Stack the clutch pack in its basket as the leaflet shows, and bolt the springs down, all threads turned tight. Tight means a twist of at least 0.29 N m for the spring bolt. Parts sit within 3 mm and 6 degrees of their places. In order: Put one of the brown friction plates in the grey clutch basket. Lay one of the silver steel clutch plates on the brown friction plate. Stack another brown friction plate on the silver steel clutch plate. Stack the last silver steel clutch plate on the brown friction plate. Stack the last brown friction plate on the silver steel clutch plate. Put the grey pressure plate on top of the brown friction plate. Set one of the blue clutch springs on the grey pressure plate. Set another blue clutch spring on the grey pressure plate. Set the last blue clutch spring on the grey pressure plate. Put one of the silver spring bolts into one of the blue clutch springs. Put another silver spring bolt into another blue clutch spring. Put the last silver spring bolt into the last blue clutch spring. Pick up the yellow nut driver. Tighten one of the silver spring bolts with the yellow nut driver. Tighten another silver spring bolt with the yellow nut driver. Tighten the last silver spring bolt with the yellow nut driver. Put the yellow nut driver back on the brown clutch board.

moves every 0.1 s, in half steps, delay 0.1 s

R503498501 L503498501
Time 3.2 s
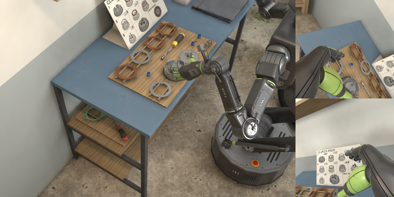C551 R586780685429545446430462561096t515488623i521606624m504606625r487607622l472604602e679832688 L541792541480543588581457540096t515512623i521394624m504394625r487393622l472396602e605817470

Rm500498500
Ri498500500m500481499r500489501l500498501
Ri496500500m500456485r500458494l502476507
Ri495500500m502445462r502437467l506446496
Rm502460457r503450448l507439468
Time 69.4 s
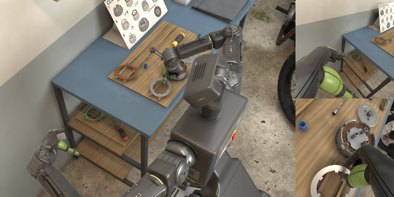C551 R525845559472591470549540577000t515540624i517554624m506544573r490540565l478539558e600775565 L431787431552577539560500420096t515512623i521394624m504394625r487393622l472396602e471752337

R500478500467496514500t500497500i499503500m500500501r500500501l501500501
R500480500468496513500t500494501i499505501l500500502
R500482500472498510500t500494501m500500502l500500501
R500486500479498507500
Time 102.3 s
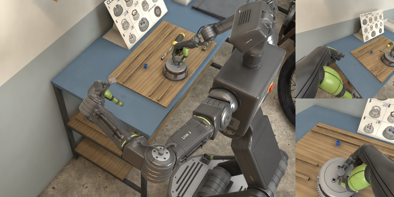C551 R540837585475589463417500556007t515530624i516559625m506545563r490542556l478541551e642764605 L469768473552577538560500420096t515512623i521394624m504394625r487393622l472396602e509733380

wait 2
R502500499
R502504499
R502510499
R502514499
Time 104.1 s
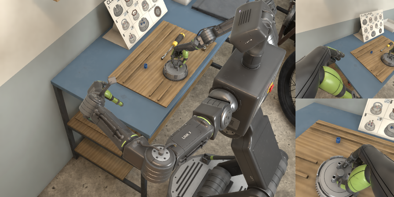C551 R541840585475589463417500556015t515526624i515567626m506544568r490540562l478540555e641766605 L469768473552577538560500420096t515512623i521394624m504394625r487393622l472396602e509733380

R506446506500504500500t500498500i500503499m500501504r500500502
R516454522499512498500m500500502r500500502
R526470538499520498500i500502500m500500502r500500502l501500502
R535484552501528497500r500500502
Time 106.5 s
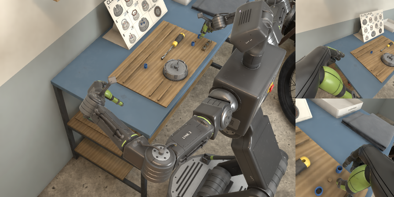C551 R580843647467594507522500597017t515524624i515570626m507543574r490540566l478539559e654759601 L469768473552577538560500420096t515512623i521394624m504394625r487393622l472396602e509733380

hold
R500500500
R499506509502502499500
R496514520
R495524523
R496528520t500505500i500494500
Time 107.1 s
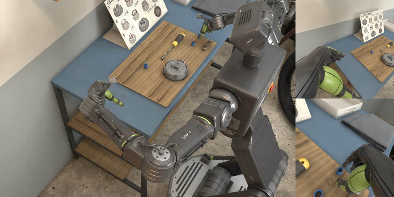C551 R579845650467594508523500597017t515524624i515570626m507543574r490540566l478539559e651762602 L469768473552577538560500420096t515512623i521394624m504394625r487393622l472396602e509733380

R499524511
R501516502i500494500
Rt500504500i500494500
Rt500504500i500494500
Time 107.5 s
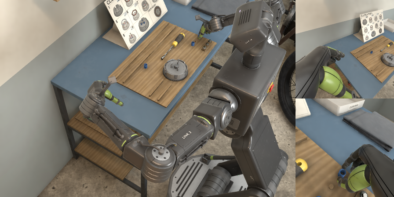C551 R578850652467594508523500597010t515529624i515564626m507543574r490540566l478539559e649764603 L469768473552577538560500420096t515512623i521394624m504394625r487393622l472396602e509733380

Ri501494500
Rt500501500i500496499
Rt500506498i501492497m500500498r500500498l500500499
Rt501509497i502491496m500500497r500500497l501500497
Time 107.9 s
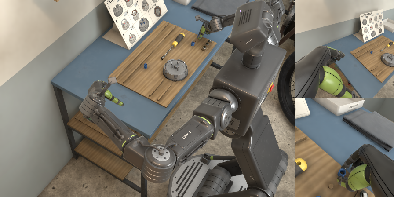C551 R578850652467594508523500597007t515529625i515560626m507543574r490540566l478539559e649764603 L469768473552577538560500420096t515512623i521394624m504394625r487393622l472396602e509733380

Ri501493497m500500497
R502494499t501511498i501492498m500500497r500500497l501501497
R502488499t501510498m500500497r500500497
R502476499t501509498m500500497r500500497l500500498
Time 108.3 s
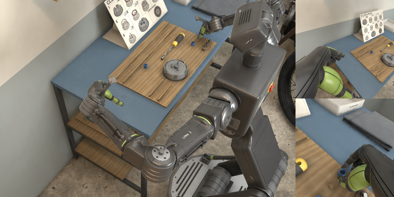C551 R578850652467594508523500597006t515531624i516560625m507543571r490540563l479540556e649764603 L469768473552577538560500420096t515512623i521394624m504394625r487393622l472396602e509733380

R501462497i502490497m500500497r500500497l500500498
R501442497
R498428494m500500497r500501497l500501498
R492432484500496500500
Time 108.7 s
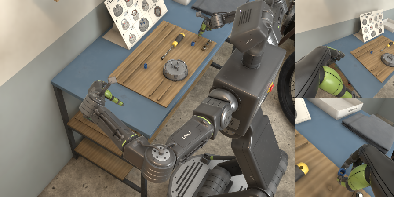C551 R578840652467594508523500597005t515531624i516560626m507544567r490540559l479540553e653759601 L469768473552577538560500420096t515512623i521394624m504394625r487393622l472396602e509733380

R482444466500490500500m500500497l500501498
R469466445500482500500m500501498r499501499
R458482428500478500500
R452492415500474500500
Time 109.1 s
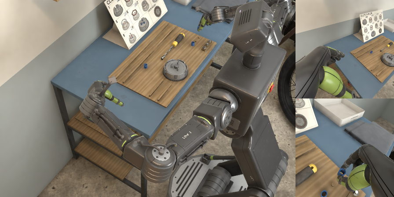C551 R573831643467594505514499599006t515531624i516560626m507544564r490541557l478541551e655757601 L469768473552577538560500420096t515512623i521394624m504394625r487393622l472396602e509733380

R448496410500474500500m500501499r500501499
R448496410500474500500
R448498410500472500500
R448498410500472500500
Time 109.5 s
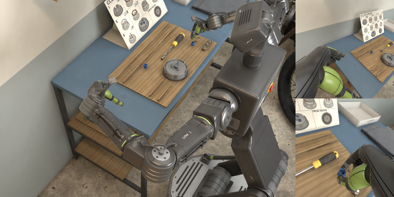C551 R561830624466594499495499600006t515531624i516560626m507545563r490542556l478542551e651760602 L469768473552577538560500420096t515512623i521394624m504394625r487393622l472396602e509733380

R448498410498474501500e462516513
R448496410498474501500
R448496410500472500500
R451502411500472500500
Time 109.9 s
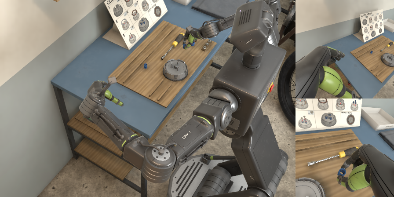C551 R551830607467594493477500597006t515531624i516560626m507545563r490542556l478542551e644764604 L469768473552577538560500420096t515512623i521394624m504394625r487393622l472396602e509733380

R452504415500474500500
R458508428498478501500
R469510445499484503500
R483508470501490502500
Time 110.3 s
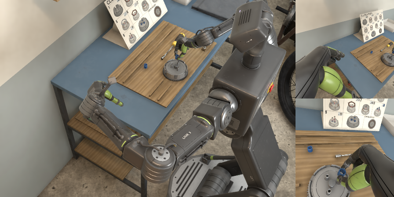C551 R539831587470594486458500591006t515531624i516560626m507545563r490542556l478542551e631772606 L469768473552577539560500420096t515512623i521394624m504394625r487393622l472396602e509733380

R497502491500496500500
hold
hold
hold
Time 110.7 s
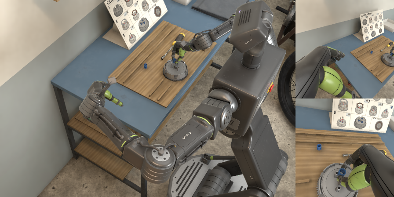C551 R538832585470594485455500589006t515531624i516560626m507545563r490542556l478542551e630773606 L469768473552577539560500420096t515512623i521394624m504394625r487393622l472396602e509733379

hold
R498500501
R496504499
R491508499
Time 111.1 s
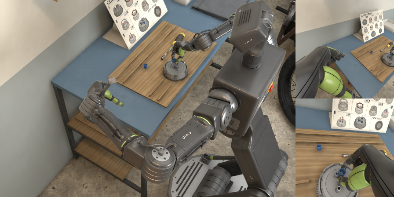C551 R537833585470594485455500589006t515531624i516560626m507545563r490542556l478542551e630773606 L469768473552577539560500420096t515512623i521394624m504394625r487393622l472396602e509733380

R489512498
R491514499
R497514499e489502499
R502510499
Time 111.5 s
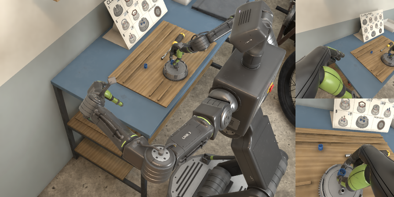C551 R535836584470594485455500589006t515531624i516560626m507545563r490542556l478542551e627775605 L469768473552577538560500420096t515512623i521394624m504394625r487393622l472396602e509733380

R502506499
hold
hold
hold
R503504501
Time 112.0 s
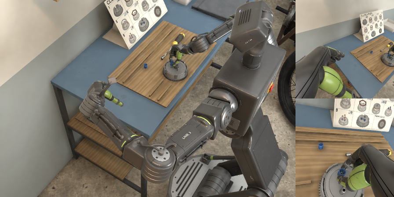C551 R535837584470594485455500589006t515531624i516560626m507545563r490542556l478542551e627775605 L469768473552577539560500420096t515512623i521394624m504394625r487393622l472396602e509733379

R503512501
R502518499
R502520499t501507498i501493498
R502514499t500502499i500498499
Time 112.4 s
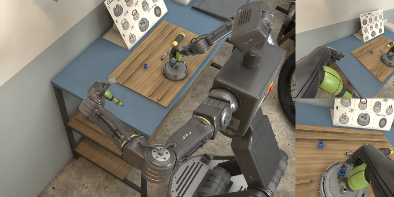C551 R535841584470594485455500589006t516531624i516560626m507545563r490542556l478542551e626777605 L469768473552577539560500420096t515512623i521394624m504394625r487393622l472396602e509733379

Rt500499500i500501500
Rt500497500i500503500
Rt500495500i500505500
Rt500494500i499507500m500498504r500500503l500500503
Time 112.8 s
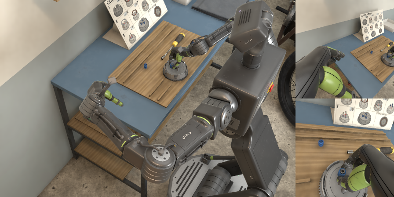C551 R535842584470594485455500589011t516528624i516563626m507545563r490542556l478542551e626777605 L469768473552577539560500420096t515512623i521394624m504394625r487393622l472396602e509733379

Rt500498500i499505500m500499504r500499504l500499503
Rm500498507r500498507l501498506
Rm500498505l500499503
Ri500499500m500498504r500499505l500500503
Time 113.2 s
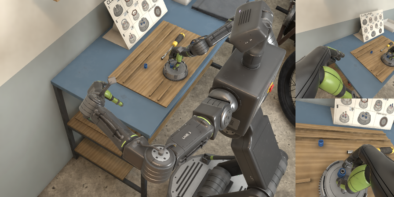C551 R535842584470594485455500589015t516526624i515568626m507543570r490540563l479540556e626777605 L469768473552577539560500420096t515512623i521394624m504394625r487393622l472396602e509733379

Rm499500502r500500502l500500502
Rm499500502r500500502
hold
Rm500501502l500500501
R502488499
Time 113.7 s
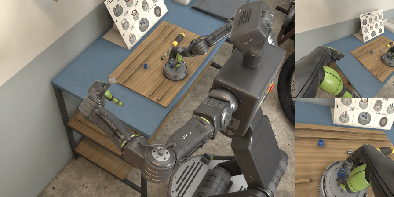C551 R535842584470594485455500589014t516526624i515568626m506542572r490540566l478540558e626777605 L469768473552577539560500420096t515512623i521394624m504394625r487393622l472396602e509733379

R503476501
R503460503500502500500m500501501l501499501
R509450508501504502500t500498500i500502499
R521456524501510502500
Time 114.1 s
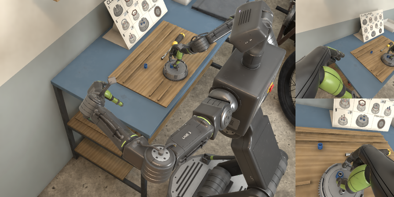C551 R535836585470594485456500590014t516526624i515567626m506543574r490540566l479539560e627775605 L469768473552577539560500420096t515512623i521394624m504394625r487393622l472396602e509733379

R536470543499516504500
R549484562498524507500
R559494573499528509500
R563498578499530509500
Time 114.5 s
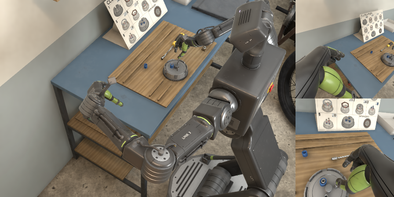C551 R545830598463592491472498596018t515524624i515569625m506544574r490540566l479539560e640768605 L469768473552576539560500420096t515512623i521394624m504394625r487393622l472396602e509733379

R563500578498532507500
R563504578499532509500
R559510575499532509500
R559522573499532509500
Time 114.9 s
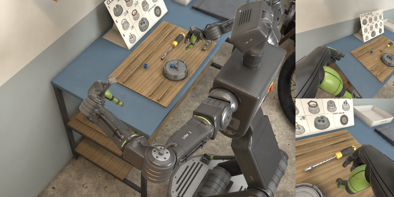C551 R556831613457590498492498600018t515524624i515569625m506544574r490540566l479539560e649763603 L469768473552577539560500420096t515512623i521394624m504394625r487393622l472396602e509733380

R555532568499532509500
R551542563500530506500
R543546553500526506500
R532536538499520504500
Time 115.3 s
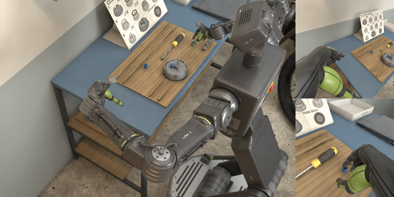C551 R568839628453588508515499599018t515524624i515569625m506544574r490540566l479539560e653761601 L469768473552577539560500420096t515512623i521394624m504394625r487393622l472396602e509733380

R519522523499512503500
R508508510501506502500
hold
R504498499
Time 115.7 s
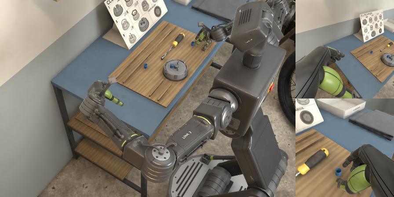C551 R571843632451586512523500597018t515524624i515569625m506544574r490540566l479539560e653762601 L469768473552577538560500420096t515512623i521394624m504394625r487393622l472396602e509733380

hold
R501500502
R494506508
R488514515e479510507
R486522515
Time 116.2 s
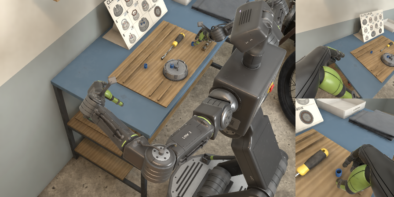C551 R570845634451587512523500597018t515524624i515569625m506544574r490540566l479539560e651764602 L469768473552577539560500420096t515512623i521394624m504394625r487393622l472396602e509733380

R489526512t500505500i500497500
R498524505
R503514501t500505500
R504504499500500500500t499504500i499497500
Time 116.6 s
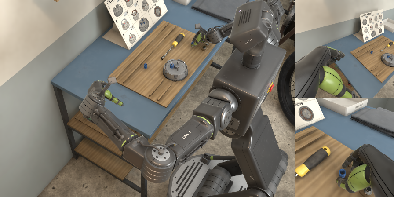C551 R568850636451587512523500597012t516528624i516567625m506543574r490540566l479539560e648766602 L469768473552577538560500420096t515512623i521394624m504394625r487393622l472396602e509733380

Rt499504500
Rt500504500i500497500
Rt500504500i500496500
Rt500504500
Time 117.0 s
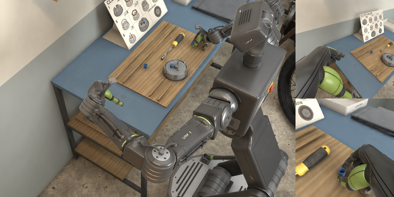C551 R568850636451587512523500597006t515532625i515564625m506543574r490540566l479539560e648766602 L469768473552577538560500420096t515512623i521394624m504394625r487393622l472396602e509733380

Rt500501500i500501500
Rt501505498i501497499r500500499l500500499
Rt501509497i501492498m500500497r500500497l500500497
Rl501500497
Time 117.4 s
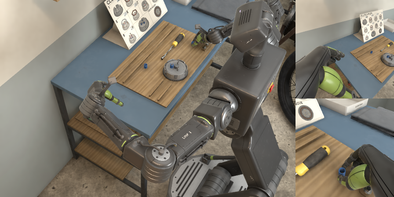C551 R568850636451587512523500597005t515534624i516563625m506544573r490540565l479539559e648766602 L469768473552577538560500420096t515512623i521394624m504394625r487393622l472396602e509733380

Ri501492498m500500497r500500497
Rm500500497r500500497l501501497
Rm500500497e508516493
Rm500500497r500500497l500500498
Rm500500497r500500497l500500498e511520490
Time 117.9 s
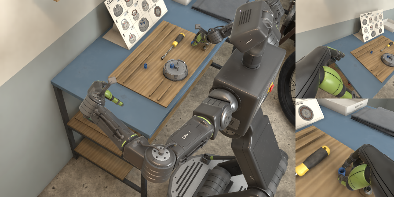C551 R568850636451587512523500597004t515534624i515563625m506544569r490540561l479540555e649768602 L469768473552577538560500420096t515512623i521394624m504394625r487393622l472396602e509733380

R500498500e511522490
Rm500500497r500501498l500501498e511520490
Re511520490
Rm500500497r500501499e513522487
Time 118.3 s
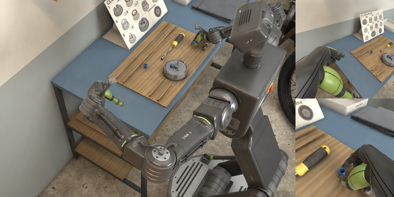C551 R568850636451587511523500597004t515534624i516563625m506544565r490540558l479540552e652773599 L469768473552577538560500420096t515512623i521394624m504394625r487393622l472396602e509733380

Re512526485
Rm500501498r499501499l500501499e513528483
R503498501e512532481
Re514536478
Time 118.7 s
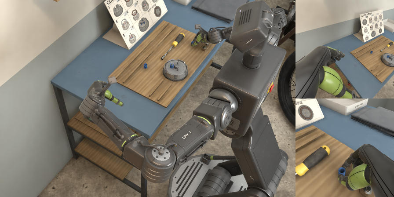C551 R568850636451587511523500597005t515534624i516563625m507545563r490541557l478541551e655779596 L469768473552577539560500420096t515512623i521394624m504394625r487393622l472396602e509733380

Rr500502499e512540475
Re511544471
Re510548467
Re507552464
